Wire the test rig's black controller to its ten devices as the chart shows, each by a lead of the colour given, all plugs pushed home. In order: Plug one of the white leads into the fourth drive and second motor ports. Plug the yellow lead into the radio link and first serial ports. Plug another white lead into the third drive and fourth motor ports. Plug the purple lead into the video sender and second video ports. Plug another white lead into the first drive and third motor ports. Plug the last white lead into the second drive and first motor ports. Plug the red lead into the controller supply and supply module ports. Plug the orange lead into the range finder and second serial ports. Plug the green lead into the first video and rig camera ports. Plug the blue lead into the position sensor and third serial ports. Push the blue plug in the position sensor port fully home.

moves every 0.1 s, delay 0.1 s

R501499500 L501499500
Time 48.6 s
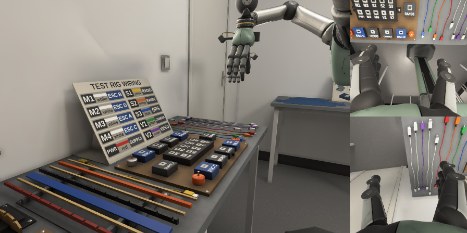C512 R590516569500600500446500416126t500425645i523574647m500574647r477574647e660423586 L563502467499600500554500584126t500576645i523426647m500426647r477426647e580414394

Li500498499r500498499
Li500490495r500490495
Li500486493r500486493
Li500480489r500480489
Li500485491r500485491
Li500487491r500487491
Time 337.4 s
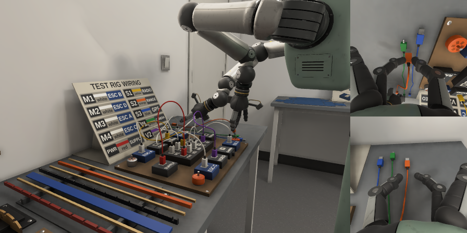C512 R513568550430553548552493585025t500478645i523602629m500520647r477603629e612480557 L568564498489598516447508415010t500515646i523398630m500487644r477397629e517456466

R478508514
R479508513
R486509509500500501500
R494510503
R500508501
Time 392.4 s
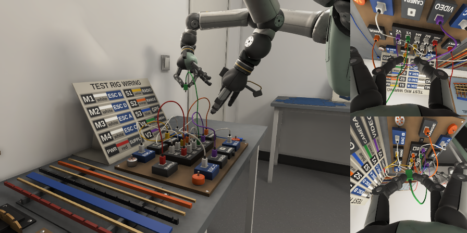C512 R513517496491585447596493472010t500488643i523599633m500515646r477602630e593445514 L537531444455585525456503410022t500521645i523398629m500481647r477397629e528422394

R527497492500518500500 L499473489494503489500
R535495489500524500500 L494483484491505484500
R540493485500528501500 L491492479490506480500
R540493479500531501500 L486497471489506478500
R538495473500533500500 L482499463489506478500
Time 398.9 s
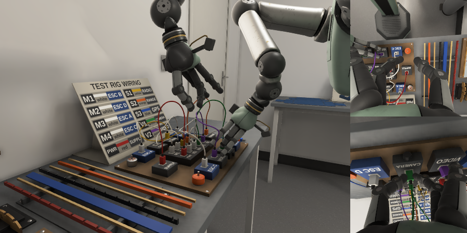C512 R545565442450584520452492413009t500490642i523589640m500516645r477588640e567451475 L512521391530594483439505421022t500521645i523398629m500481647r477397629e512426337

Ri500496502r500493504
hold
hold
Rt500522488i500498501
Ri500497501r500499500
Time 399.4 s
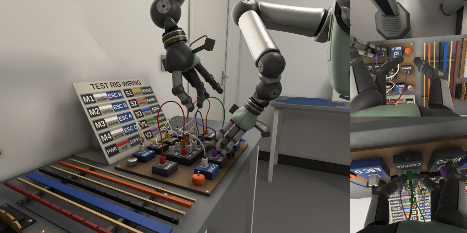C512 R545565442450584520452493413009t500490642i523583643m500516645r477580645e567451475 L512521391530594483439505421022t500521645i523398629m500481647r477397629e512426337

hold
Rt500515493i500499500m500471486 Lt500501500m500499500
R500505501t500504499i500502499m500492498r500501500
R500503501t500499500m500500501
R500501501
R500498501t500499500m500500499
R501496500m500500499
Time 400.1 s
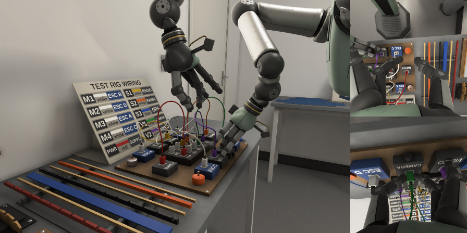C512 R545566442450584520452493413013t500487642i523582643m500518647r477580645e567451475 L512521391530594483439505421023t500521645i523398629m500481647r477397629e512426336

R502495500t500499500m500500499
R504492500
R506487501t500500499 L502500501
R509479503e507479502 L501500504500499499500
R512470506m500499499e511471505 L500499509499497499500
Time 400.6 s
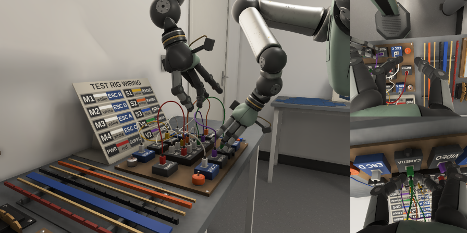C512 R546561443450584521452493413015t500486642i523582643m500519646r477580645e567448476 L512521391530594483439505421023t500522645i523398629m500480647r477397629e512426336

R513462507t500496501i500510495m500499500r500510494 L499498519498494498500
R511456508t500494503i500515491m500501501r500513492 L499498530498490496500
R507453507500501500500t500494503i500513492r500514492e528451509 L500497541498486495500
R504451506500500499500t500495502i500510492r500513491e536447508 L504497547497483494500
R503449506500497499500i500505495r500510492 L514496547497481492500
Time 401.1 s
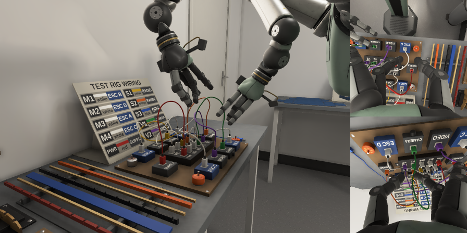C512 R551538446450584520452493413021t500481644i523596635m500519646r477593637e577428480 L512520407540591486454506411023t500522645i523398629m500480647r477397629e510428348

R501452510500494498500i500505495r500507494e545477545 L524497543498480492500
R499458519499488495500 L531497537499480492500
R498465527499482492500t500499500i500503498 L534496530499482493500
R495472532498477491500i500502499 L532497521500486494500
R493477534498473490500r500501499 L527498514501490495500
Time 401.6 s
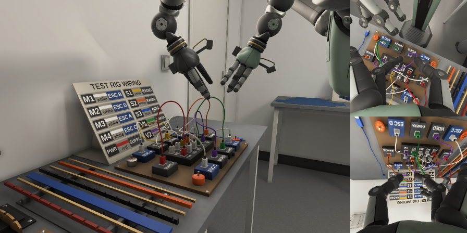C512 R550514457456590506476495403023t500479645i523603629m500520647r477602630e612418511 L528518428556583500491507401023t500522645i523398629m500480647r477397629e505440354

R489481534499470489500 L517498507501494497500
R485483534501468488500e522511517 L507499501500497499500
R479487532502466487500e500501501
R475491527504465487500e479493487 L500500498
R471496522506465488500e462489475
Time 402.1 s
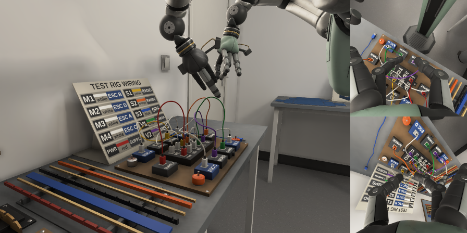C512 R541507475481597487535494406023t500479645i523603629m500520647r477603629e621423518 L532518430558582504497507400023t500522645i523398629m500480647r477397629e504443352

R467499519507465489500e451486464
R464504514508466490500e444488453
R461508510509467491500
R458512506511467493500
R456515503511468495500
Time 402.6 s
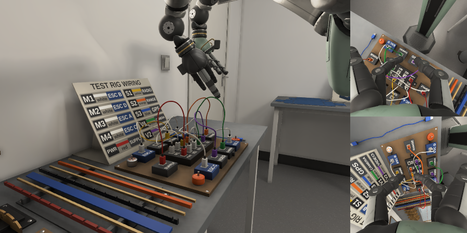C512 R524509483504600495580493440023t500479645i523603629m500520647r477603629e598418500 L532518430558582504497507400023t500522645i523398629m500480647r477397629e504443352

R457517500511470496500e448526441
R457519498511472497500e453536444
R463519497509476498500e462538451
R470515497508480499500e472535459
R482509498505487500500e484523474
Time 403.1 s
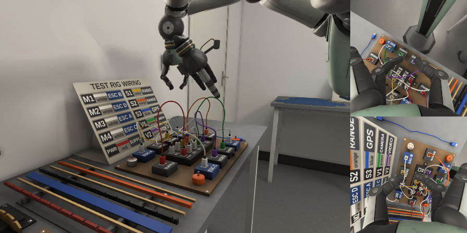C512 R501518483510598517599493486023t500479645i523603629m500520647r477603629e572431469 L531518430558582504497507400023t500522645i523398629m500480647r477397629e504443352

hold
R501500501501499501500 L503499501
hold
hold
B501500495
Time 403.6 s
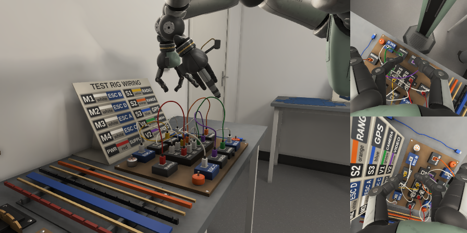C512 R497520483508598521600493493023t500479645i523603629m500520647r477603629e569436463 L532518430558582504497507400023t500522645i523398629m500480647r477397629e504443352

B502498484
R503500502 B505497468
L502499503500500500500 B507495454
B509494443
L502500502 B510493436
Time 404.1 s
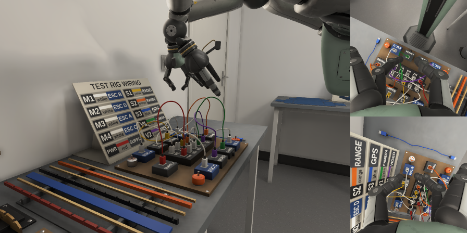C512 R507520500510597520598493482023t500479645i523603629m500520647r477603629e574436470 L535518443558581498486507401023t500522645i523398629m500480647r477397629e500443366

B510492430
B510492428
B510493430
B510493435
B509494442
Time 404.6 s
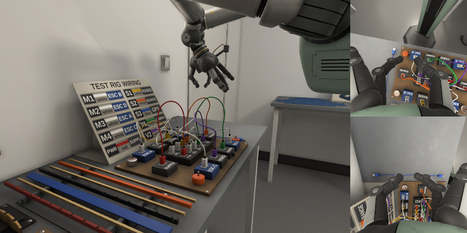C512 R538520535515598516590493458023t500479645i523603629m500520647r477603629e595435489 L550518473555581483461507408023t500522645i523398629m500480647r477397629e496443407

B507495454
B505497467
B502498483
hold
hold
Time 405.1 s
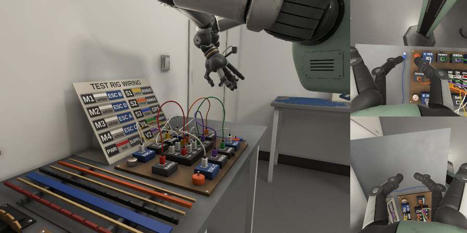C512 R556520550517598514584493446023t500479645i523603629m500520647r477603629e609435497 L561518487553581475449507414023t500522645i523398629m500480647r477397629e498443431

hold
hold
hold
hold
hold
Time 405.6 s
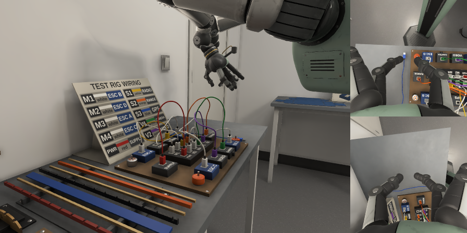C512 R555520549517598514584493446023t500479645i523603629m500520647r477603629e608436497 L560518486553581476449507414023t500522645i523398629m500480647r477397629e498443431

hold
hold
hold
R501504500503492500500e500503503 L499512502497500495500
R499509501506484499500e502504506 L497526504495500491500
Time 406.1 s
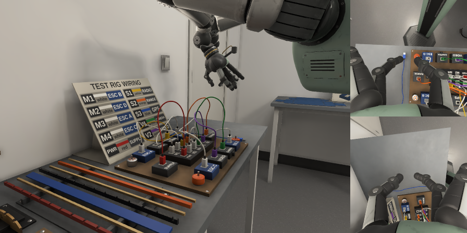C512 R555520549517597515585494447023t500479645i523603629m500520647r477603629e608435497 L560518486553581475449508414023t500522645i523398629m500480647r477397629e498443431

R498513502508478498500e505503509 L496538507493499488500
R498515503510474497500e508503512 L497544510493499487500
R498517503511471498500e512504517 L498548512493500488500
R497518503511469499500e516505520 L500549512494500490500
R497519503512469500500e516503518 L503548513496499492500
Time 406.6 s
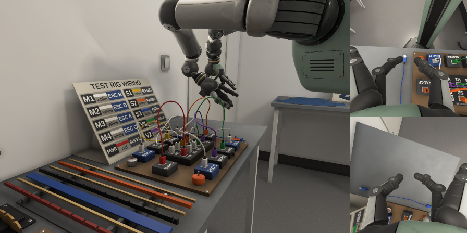C512 R553529551509592538599495491023t500479645i523603629m500520647r477603629e614436503 L558541491570563466451507413023t500522645i523398629m500480647r477397629e502458442

R496521503512469501500e518505519 L503547512497499493500
R495522502511469503500e523513526 L502542510498500495500
R494524502511469505500e529523533 L502536507498500497500
R494526503511469506500e532525532 L502528504
R493528503510469507500e533526529 L502519502
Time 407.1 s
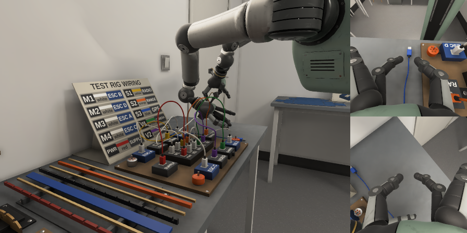C512 R548543554474580554586494551023t500479645i523603629m500520647r477603629e629443519 L559565497576553463452507412023t500522645i523398629m500480647r477397629e516477458

R491529502509470508500e538535530 L501510499
R491530501507472508500e540545529
R492528502506476508500e533541521 L501499499
R493523502505481507500e520531512
R495513501503489504500e509515504
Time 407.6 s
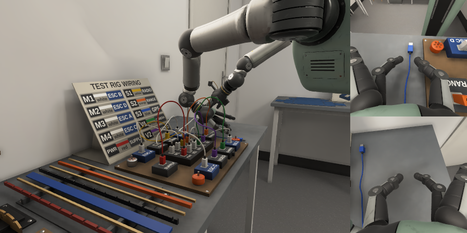C512 R543557555443569545556493583023t500479645i523603629m500520647r477603629e644458530 L559568497576553463452507412023t500522645i523398629m500480647r477397629e517479458

R498503500501496502500e502506501
hold
R501499499
hold
hold
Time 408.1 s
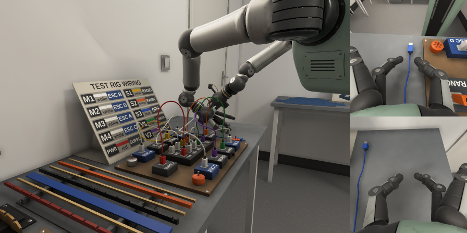C512 R542559555439567542551493586023t500479645i523603629m500520647r477603629e647462531 L559568497576553463452507412023t500522645i523398629m500480647r477397629e517479458

hold
hold
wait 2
L510503494500501500500
L519506489500502500500
L523507487500502499500
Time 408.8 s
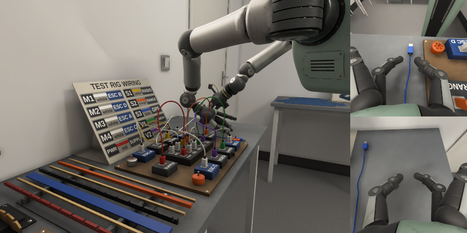C512 R542559555439567542551493586023t500479645i523603629m500520647r477603629e647462531 L562569496576553462451507413023t500522645i523398629m500480647r477397629e517479458

L521507488501502499500
L515509491
L508511494
L503508497
L501505499
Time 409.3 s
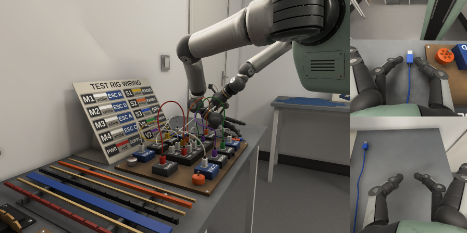C512 R542559555439567542551493586023t500479645i523603629m500520647r477603629e647462531 L569574491575553461450508414023t500522645i523398629m500480647r477397629e515484456

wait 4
Lt500500499
hold
hold
hold
Lt500501501m500508500
Lm500516494
Lt500481497m500516494
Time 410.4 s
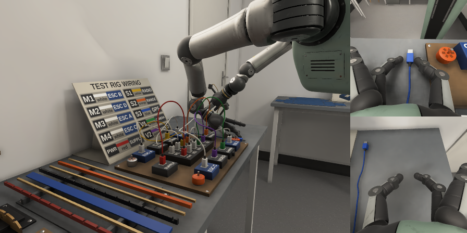C512 R542559555439567542551493586023t500479645i523603629m500520647r477603629e647462531 L569575491575553461450508414022t500521644i523398629m500482647r477397629e516485456

Lt500475490m500516493
Lm500515492
L501500499
Lt500485492m500521489
Lt500486493m500522489
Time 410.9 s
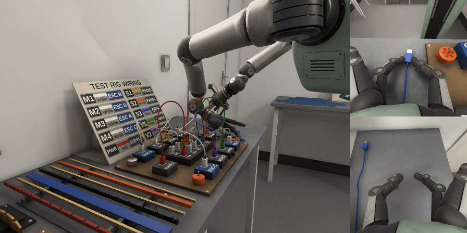C512 R542559555439567542551493586023t500479645i523603629m500520647r477603629e647462531 L569575491575553461450508414010t500513643i523398629m500485646r477397629e516485456

hold
hold
L504495498500500502500t500486494
R501499500 L507492498501500503500
R503499503 L513489500504499506500
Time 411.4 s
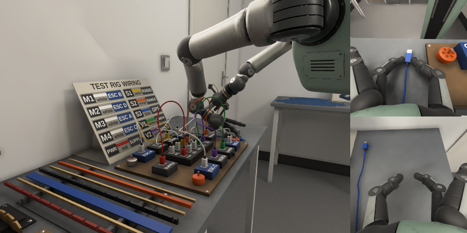C512 R542559555439567542551493586023t500479645i523603629m500520647r477603629e647462531 L570575491575554461450507414010t500513643i523398629m500485646r477397629e515485456

R505500509500500501500 L519488501506499511500
R509500518 L526487502508499515500
R512502526501500502500 L530488503510499518500
R512503529502499504500 L529488502511498519500e499483502
R508505525502499504500 L524489499512498520500
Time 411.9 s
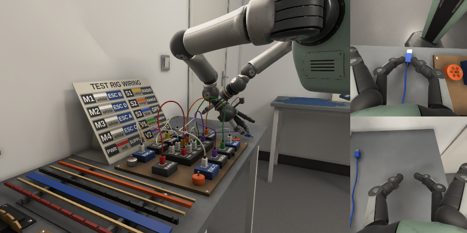C512 R546559563438566542551493586023t500479645i523603629m500520647r477603629e651463532 L580570493561573470449507414010t500513643i523398629m500485646r477397629e510480452

R499505511503499505500 L513491491513498521500
R489505492503499505500 L500493483513498522500
R481505474503499504500 L487494475513498523500
R475503463502499503500 L478495470513498523500
R473502457501500503500 L473496467513498523500e501477500
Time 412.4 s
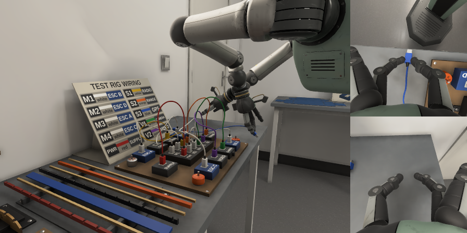C512 R543562565432558544549493587023t500479645i523603629m500520647r477603629e650469533 L584566487527596492450507414010t500513643i523398629m500485646r477397629e509469452

R473502455501500502500 L474497468513498522500
R475501456502500502500 L478498474510499519500
R475501456 L483498480507499515500e518485514
R475502457501500501500 L491498489504500508500e513487509
R475501458 L497499496502500503500
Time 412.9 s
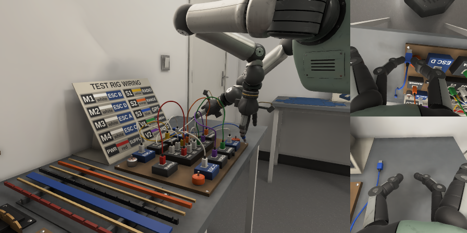C512 R528564542429555545549493587023t500479645i523603629m500520647r477603629e637474528 L570564473491599513450507414010t500513643i523398629m500485646r477397629e514459455

R478503462500499501500 L500500499500500501500
R482506468500499502500
R489508479
R494507488
R498504494
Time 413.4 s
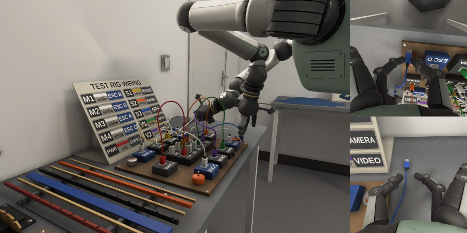C512 R517567524428553545549493587023t500479645i523603629m500520647r477603629e625480521 L569564472488598515450507414010t500513643i523398629m500485646r477397629e515458456

L501499499
hold
hold
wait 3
R491502506501502500500
R481506513501504500500
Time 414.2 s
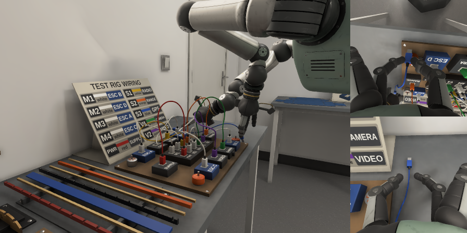C512 R516568523428553544549493587023t500479645i523603629m500520647r477603629e624481520 L569564472488598515450507414010t500513643i523398629m500485646r477397629e515457456

R477508514500504500500
R480508514500504500500
R487509509
R494509503
R499507501
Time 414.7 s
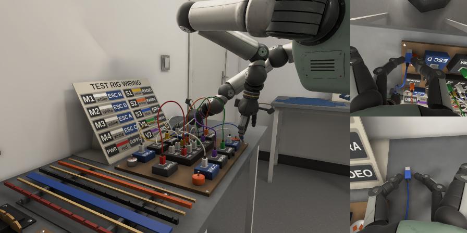C512 R506573530431553549554493584023t500479645i523603629m500520647r477603629e617488513 L569564472488598515450507414010t500513643i523398629m500485646r477397629e515457456

R501504500
R501502500
hold
Rt500499501
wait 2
Rm500486496
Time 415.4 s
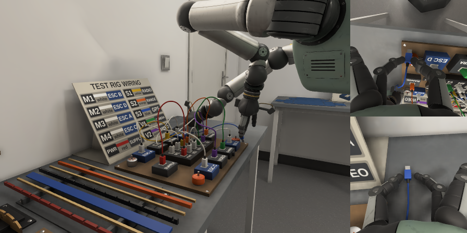C512 R505575530431553549554493584023t500479645i523603629m500520647r477603629e616490512 L569564472488598515450507414010t500513643i523398629m500485646r477397629e515457456

Rt500508500m500484494
Rt500521495m500484494
Rm500485492
hold
Rt500514495m500481491
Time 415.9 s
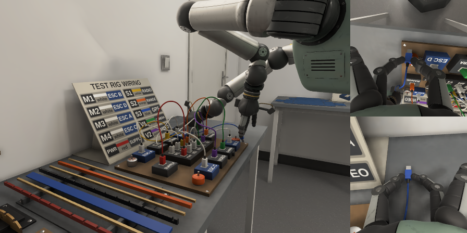C512 R505575530431553549554493584011t500485645i523603629m500513644r477603629e616490512 L569564472488598515450507414010t500513643i523398629m500485646r477397629e515458456

hold
hold
hold
hold
R503496500500501498500 L501498500
R504492501498501496500 L500497501
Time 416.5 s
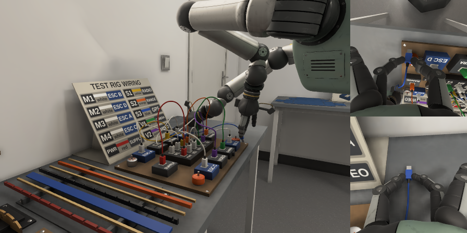C512 R505575530431553549554493584011t500485646i523603629m500513645r477603629e616490512 L569564472488598515450507414010t500513643i523398629m500485646r477397629e515457456

R505487503495500493500 L499495501
R506483505493501488500 L499494501
R507481507490501483500 L498493502501501501500
R509482508488502480500 L496491503501502501500
R514480508486504479500 L494489505501503501500
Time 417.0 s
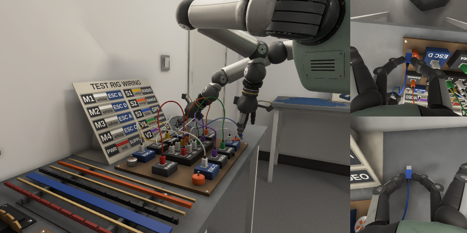C512 R509568533445572542554492584011t500485646i523603629m500513645r477603629e616483514 L568561474488598516449507414010t500513643i523398629m500485646r477397629e514456455

R518480506486507479500 L493488507502503502500e500482495
R525478505486512481500 L492487508502504503500e504475496
R533475502486517483500 L492486508502505503500e502478494
R539473501486522486500 L491484509502505503500
R541472500487525487500 L489483511503505503500
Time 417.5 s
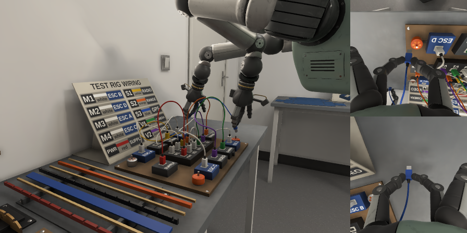C512 R522557536480594527569494572011t500485646i523603629m500513645r477603629e608474507 L563555478485597520442508419010t500513643i523398629m500485646r477397629e515446452

R539474500487524488500 L488481513503506504500
R536476499487523490500e489479485 L486479513504507504500
R534476500486523492500e492474487 L484475516505508504500
R534472502485525492500e490479487 L481471520506510505500
R532470502483527494500e492487487 L478467522506511506500
